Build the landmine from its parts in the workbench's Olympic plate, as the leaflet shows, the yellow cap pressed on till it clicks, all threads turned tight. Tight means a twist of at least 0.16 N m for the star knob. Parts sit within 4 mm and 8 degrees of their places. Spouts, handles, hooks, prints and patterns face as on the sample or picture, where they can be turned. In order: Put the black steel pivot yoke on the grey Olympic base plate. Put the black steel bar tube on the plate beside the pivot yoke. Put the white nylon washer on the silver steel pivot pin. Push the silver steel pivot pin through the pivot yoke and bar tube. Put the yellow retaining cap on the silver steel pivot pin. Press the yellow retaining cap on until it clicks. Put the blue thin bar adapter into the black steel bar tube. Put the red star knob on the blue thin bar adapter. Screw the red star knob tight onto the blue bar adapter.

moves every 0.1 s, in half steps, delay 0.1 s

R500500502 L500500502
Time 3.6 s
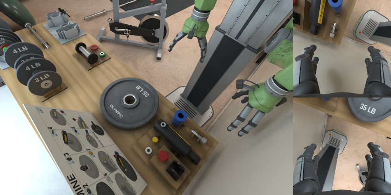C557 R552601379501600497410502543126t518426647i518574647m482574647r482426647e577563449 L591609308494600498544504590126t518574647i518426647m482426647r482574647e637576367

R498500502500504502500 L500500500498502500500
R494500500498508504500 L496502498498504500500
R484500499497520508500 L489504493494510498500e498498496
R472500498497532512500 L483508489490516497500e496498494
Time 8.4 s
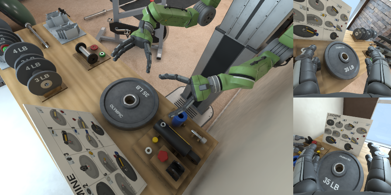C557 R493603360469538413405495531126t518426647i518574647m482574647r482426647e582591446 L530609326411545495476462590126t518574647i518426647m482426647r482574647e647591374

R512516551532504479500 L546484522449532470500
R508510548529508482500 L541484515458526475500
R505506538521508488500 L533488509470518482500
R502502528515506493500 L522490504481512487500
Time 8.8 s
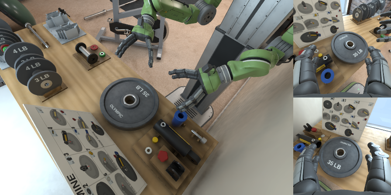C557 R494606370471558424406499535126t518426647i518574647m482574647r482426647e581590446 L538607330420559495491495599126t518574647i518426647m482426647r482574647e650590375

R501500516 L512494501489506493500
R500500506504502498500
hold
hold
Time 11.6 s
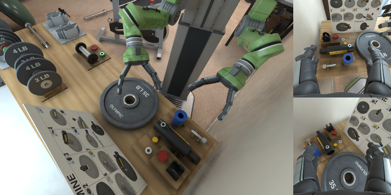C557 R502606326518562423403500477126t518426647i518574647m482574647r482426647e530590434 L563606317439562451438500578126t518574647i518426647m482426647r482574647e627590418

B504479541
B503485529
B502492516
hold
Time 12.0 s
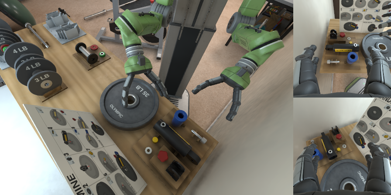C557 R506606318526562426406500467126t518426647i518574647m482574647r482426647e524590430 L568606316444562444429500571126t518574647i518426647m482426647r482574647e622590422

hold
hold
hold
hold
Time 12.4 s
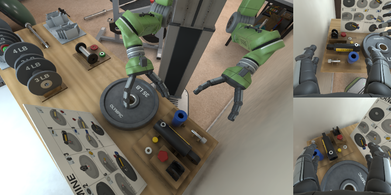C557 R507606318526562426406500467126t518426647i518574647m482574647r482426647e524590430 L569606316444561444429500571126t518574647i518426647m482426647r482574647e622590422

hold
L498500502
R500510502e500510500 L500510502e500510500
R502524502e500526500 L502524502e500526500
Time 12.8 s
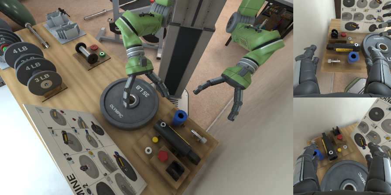C557 R507606318526562426406500467126t518426647i518574647m482574647r482426647e524590430 L568606316444562444429500571126t518574647i518426647m482426647r482574647e622590422

R502536502e500538500 L502536502e500538500
R502534502e500538500 L502534502e500538500
R500522502e500526500 L500522502e500526500
hold
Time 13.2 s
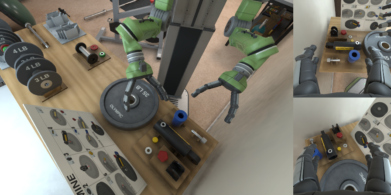C557 R507613318526562426406500467126t518426647i518574647m482574647r482426647e524597430 L569613316444562444429500571126t518574647i518426647m482426647r482574647e622597422

hold
hold
hold
hold
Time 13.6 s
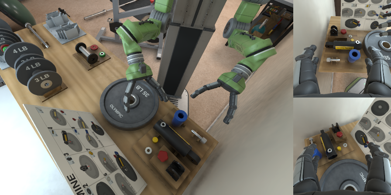C557 R507613318526562426406500467126t518426647i518574647m482574647r482426647e524597430 L569613316444561444429500571126t518574647i518426647m482426647r482574647e622597422

R504500496500498500500t500506500i500495500m500495500r500505500 Lt500494500i500506500m500506500r500494500
R505502488502496502500t500511500i500489500m500489500r500511500 Lt500489500i500511500m500511500r500489500
R510504477502494502500t500511500i500489500m500489500r500511500 Lt500489500i500512500m500512500r500489500
R516508469504490502500t500509500i500489500m500489500r500511500 Lt500491500i500511500m500511500r500489500
R521510460504488504500t500506500i500489500m500489500r500511500 Lt500494500i500511500m500511500r500489500
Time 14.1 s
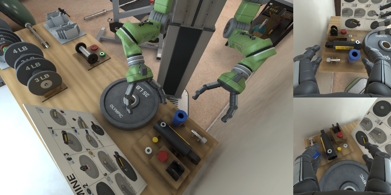C557 R508614314528563427407500464108t518438647i518562647m482562647r482438647e521597426 L569613316444562444429500571108t518562647i518438647m482438647r482562647e622597422

R523510456506486504500t500505500i500489500m500489500r500511500 Lt500495500i500511500m500511500r500489500
R522510454506486504500t500505500i500489500m500489500r500511500 Lt500495500i500511500m500511500r500489500
R522508454506486504500t500507500i500489500m500489500r500511500 Lt500493500i500511500m500511500r500489500
R522510454506486504500t500508500i500489500m500489500r500511500 Lt500492500i500504500m500504500r500496500
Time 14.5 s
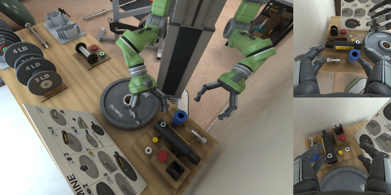C557 R513617305533566433411499455087t518445647i518549647m482549647r482451647e517597415 L569613316444562444429500571087t518555647i518452647m482452647r482549647e622597422

R524510454504484504500t500508500i500489500m500489500r500511500 Lt500491500i500504500m500504500r500496500
R524510454504484504500t500508500i500496500m500496500r500504500 Lt500491500i500503500m500503500r500497500
R522510454506486504500t500509500i500495500m500495500r500505500 Lt500497500i500512499m500512499r500488499
R524508452506486506500t500509500 Lt500502500i500501500m500501500r500499500
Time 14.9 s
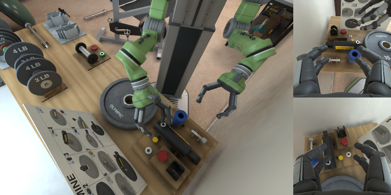C557 R518619295539570440416499445067t518456647i518539647m482539647r482461647e515595403 L569613316444562444429500571071t518544647i518457647m482457647r482543647e622597422

R524510450506484506500t500501499i500495499m500495499r500505499 Lt500498500i500499500m500499500r500501500
R524510450504484504500t500511498i500480496m500480496r500520496 Li500496500m500496500
R522510452504486504500t500501500i500498500m500498500r500502500
R525510456504488504500t500512499i500488498m500488498r500512498
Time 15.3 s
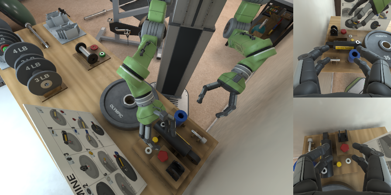C557 R523622285543574447423499436045t518466646i518526645m482526645r482474645e513590390 L569613316444562444429500571068t518542647i518459647m482459647r482541647e622597423

R525512458504488504500t500499500i500509501m500509501r500491501
R525516460504490504500t500498500i500508501m500508501r500492501
R525520464502492502500
R526524470
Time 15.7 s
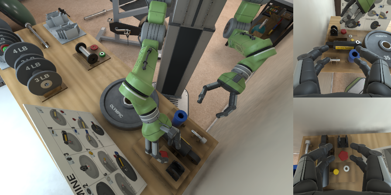C557 R528625276545576454428500430050t518466646i518532646m482532646r482468646e513586380 L569613316444562444429500571068t518542647i518458647m482458647r482542647e622597423

R524524476
R517518485
R511510491
hold
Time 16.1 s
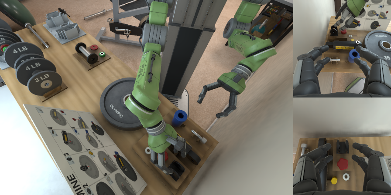C557 R532630271546576454429500429053t518465646i518535647m482535647r482465647e514584376 L569613316444562444429500571068t518542647i518458647m482458647r482542647e622597423

R502500500500500500500
hold
hold
hold
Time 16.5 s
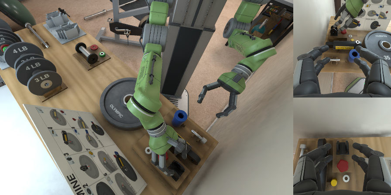C557 R533630271546576454429500429053t518465646i518535647m482535647r482465647e514584376 L569613316444562444429500571068t518542647i518458647m482458647r482542647e622597423

R502504500
R506512496
R511526491
R515534487500502502500
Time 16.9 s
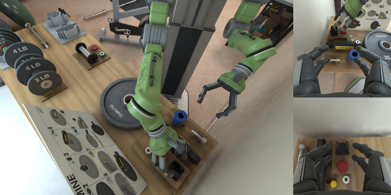C557 R534633269546577455429500429053t518465646i518535647m482535647r482465647e515584375 L569613316444562444429500571068t518542647i518458647m482458647r482542647e622597423

R517536485
R515536487t500502500i500497500m500497500r500503500
R511528491t500504500i500495500m500495500r500505500
R507518493t500504500i500495500m500495500r500505500
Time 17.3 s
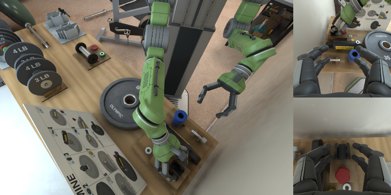C557 R537640266545577454429500430050t518467646i518532647m482532647r482468647e516582371 L569613316444562444429500571068t518542647i518458647m482458647r482542647e622597423

R504508498t500504500i500495500m500495500r500505500
R502504500t500504500i500495500m500495500r500505500
Rt500504500i500495500m500495500r500505500
Rt500504500i500495500m500495500r500505500
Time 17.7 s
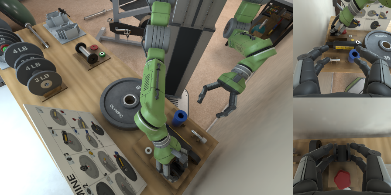C557 R537642266545577454429500430039t518472646i518527647m482527647r482473647e516582370 L569613316444562444429500571068t518542647i518458647m482458647r482542647e622597423

R500498502t500504500i500495500m500495500r500505500
Rt500504501i500500499m500500499r500501500
R502500502t500505499i500491498m500491498r500509498
Rt500516494i500475490m500475490r500525490
Rt500525488i500461481m500461481r500538481
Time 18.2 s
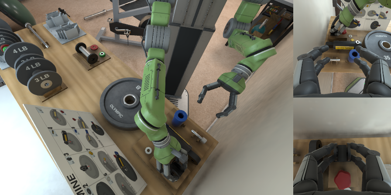C557 R537642265545577454429500430032t518476646i518524646m482524646r482476646e516582370 L569613316444562444429500571068t518542647i518458647m482458647r482542647e622597423

R500498500t500528487i500458478m500458478r500541478
R500490502t500527488
R500478502r500540479
R500460500
R500440500
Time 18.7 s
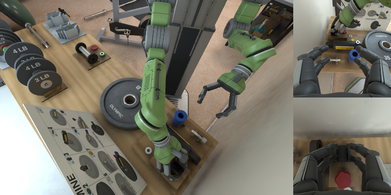C557 R537640265544577455429500430031t518477646i518524646m482524646r482476646e516582371 L569614316444562444429500571068t518542647i518458647m482458647r482542647e622597423

R496422506 L500498504500502498500
R493420513 L498500502498504498500
R482420522 L496502498498512494500
R473428536 L492504495495518490500
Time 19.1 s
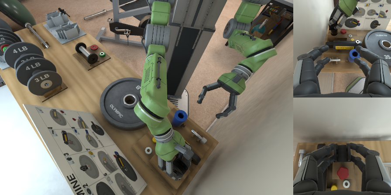C557 R536626267544577454428500430031t518476646i518524646m482524646r482476646e516582373 L568614315443562446432502573068t518542647i518458647m482458647r482542647e621597421

R462442557 L487506491493526485500
R454462578 L485510489492530481500
R445482595 L485510489492532481500
R442492601 L485510489492534481500
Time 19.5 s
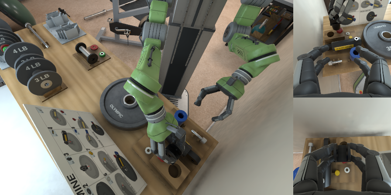C557 R527618281544577454428499430031t518477646i518524646m482524646r482476646e513587385 L565616313441567454449513585068t518542647i518458647m482458647r482542647e619598413

R440498603e490532575 L485510489492534481500
R442500603e494528573 L487508489492532481500
R444500599e497522568 L487508489494532480500
R446500597e501514564 L485508487492532481500
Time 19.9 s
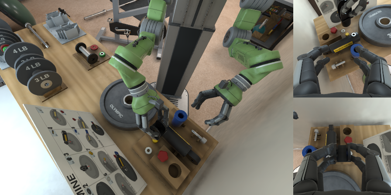C557 R515619302544577454428499430031t518476646i518524646m482524646r482476646e512593401 L562618311441573465472523593068t518542647i518458647m482458647r482542647e617598404

R446502597e505512560 L485510487492534481500
R444502601 L485512489492534481500
R442504603 L485510489492534481500
R440508603 L485510489492532481500
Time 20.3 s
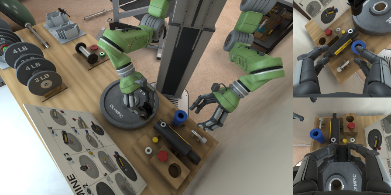C557 R503620321544577454428499430031t518476646i518524646m482524646r482476646e514595414 L559621308444579474499530595068t518542647i518458647m482458647r482542647e614597394

R440512601 L485508489492532479500
R443514595 L485510489492532479500
R454518582 L485510487492532481500
R465520563 L487510487493532483500
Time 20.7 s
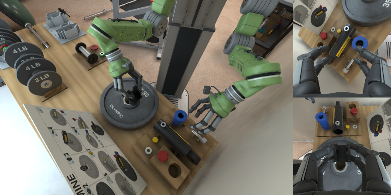C557 R492623340544577454428499430031t518476646i518524646m482524646r482476646e518595421 L555624305451586482525534591068t518542647i518458647m482458647r482542647e610595386

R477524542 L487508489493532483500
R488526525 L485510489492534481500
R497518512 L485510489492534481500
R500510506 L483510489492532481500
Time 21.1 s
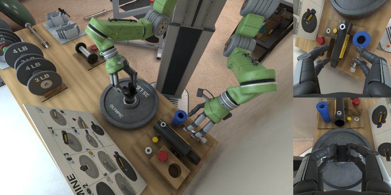C557 R488629346545577454429500430031t518476646i518524646m482524646r482476646e519595423 L552626303460591488551533580068t518542647i518458647m482458647r482542647e606592378

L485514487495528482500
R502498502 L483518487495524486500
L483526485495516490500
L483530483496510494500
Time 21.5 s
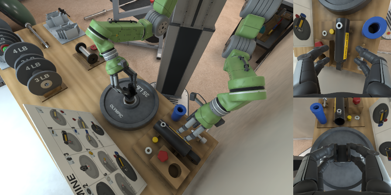C557 R488630345544577454429500430031t518477646i518524646m482524646r482476646e519595423 L549630300468594491567529569068t518542647i518458647m482458647r482542647e601589373

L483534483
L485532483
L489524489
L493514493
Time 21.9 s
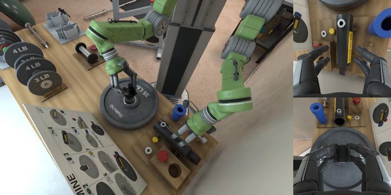C557 R488630345544577454429500430031t518477646i518524646m482524646r482476646e519595423 L545637296469595491568529567068t518542647i518458647m482458647r482542647e599589370

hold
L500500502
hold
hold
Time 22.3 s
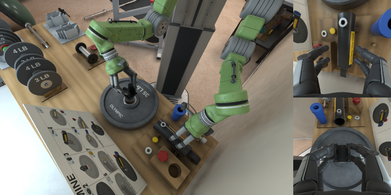C557 R488630346544577454429500430031t518477646i518524646m482524646r482476646e519595423 L544638295468594491568529567068t518542647i518458647m482458647r482542647e599588370

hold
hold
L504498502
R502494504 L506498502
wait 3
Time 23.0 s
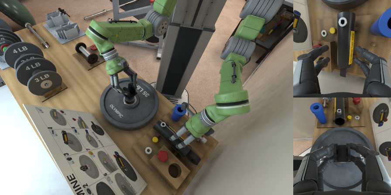C557 R488630346544577454429500430031t518477646i518524646m482524646r482476646e519595423 L545638295468594491568529567068t518542647i518458647m482458647r482542647e599589370

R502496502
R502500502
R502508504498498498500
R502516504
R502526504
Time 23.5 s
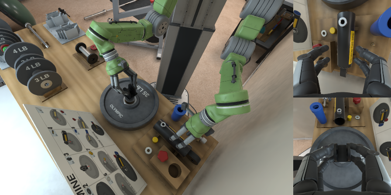C557 R489632346545576454429500429031t518477646i518524646m482524646r482476646e519596423 L545638295468594491568529567068t518542647i518458647m482458647r482542647e599589370

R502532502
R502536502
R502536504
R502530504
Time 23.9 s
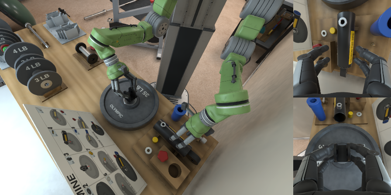C557 R489640346546576454429500429031t518476646i518524646m482524646r482476646e520597423 L545638295468594491568529567068t518542647i518458647m482458647r482542647e599589370

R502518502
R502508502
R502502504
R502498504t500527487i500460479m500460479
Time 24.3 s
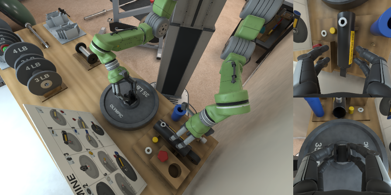C557 R489644345546576454429500429031t518476646i518524646m482524646r482476646e520598424 L545638295468594491568529567068t518542647i518458647m482458647r482542647e599589370

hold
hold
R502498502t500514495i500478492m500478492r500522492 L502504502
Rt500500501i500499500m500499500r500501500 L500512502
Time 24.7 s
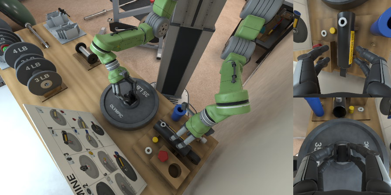C557 R489644346545576454429500429032t518476646i518524646m482524646r482476646e520598424 L545638295468594491568529567068t518542647i518458647m482458647r482542647e599589370

Rt500499500i500501500m500501500r500499500 L500526500
Rt500499500i500501500m500501500r500499500 L498538498
Rt500499500i500501500m500501500r500499500 L498546498
Rt500498500i500502500m500502500r500498500 L496546498500500500500
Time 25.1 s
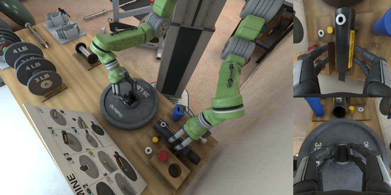C557 R489644346545576454429500429037t518474646i518526647m482527646r482474647e520598423 L544646295468594491568529567068t518542647i518458647m482458647r482542647e599589369

Rt500492500i500508500m500508500r500492500 L498542500
R500496504i500507500m500507500 L498532500t500497500i500503500m500503500r500497500
R498486506 L498520500t500495500i500505500m500505500r500495500
R495474510t500499500 L498510500t500495500i500505500m500505500r500495500
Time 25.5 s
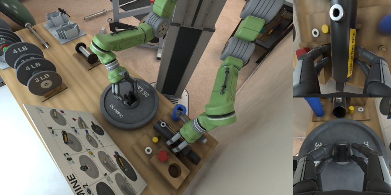C557 R488643346546576454429500429051t518466646i518533647m482533646r482467647e520598423 L543653294469595491568529567063t518539647i518460647m482460647r482539647e598589369

R491462513 Lt500495500i500505500m500505500r500495500
R483454513t500502500i500497500m500497500r500503500 L502500502t500500499i500505500m500505500r500495500
R471450508498496498500t500505500i500495500m500495500r500505500 Li500505500m500505500r500499500
R456452500498494496500i500495500 L502500502t500494499i500507499m500507499r500493499
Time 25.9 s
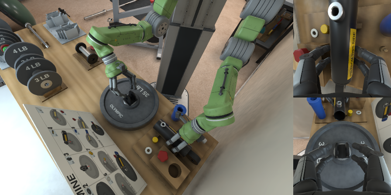C557 R485635348546576454430500429047t518468646i518531647m482531647r482468647e518596422 L543654294468594491568529567058t518538646i518464647m482465647r482537647e598589369

R434456483495492492500i500496499m500496499r500504499e428488454 Lt500481496i500524494m500524494r500476494
R418462472493488491500t500511498i500483496m500483496r500517496e405482443 Lt500471492i500539486m500538486r500461486
R405466463491486489500t500503499i500495499m500495499r500505499e391470439 L500500502t500469490i500544482m500543482r500457483
R401468462491486489500t500499500i500503501m500503501r500497501e385458439 L500498500
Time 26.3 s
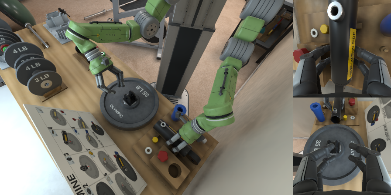C557 R469627343554571455435501424027t518477645i518520644m482520644r482480644e501592412 L543654294469595491568529567053t518534646i518465646m482466646r482534646e598589369

R413472465491488491500t500495501e395456446 L500490502
R428476472494490494500e414460457 L502482502i500543483m500542483
R450482480494492496500 L500466502
R469486488496496498500 L498448502
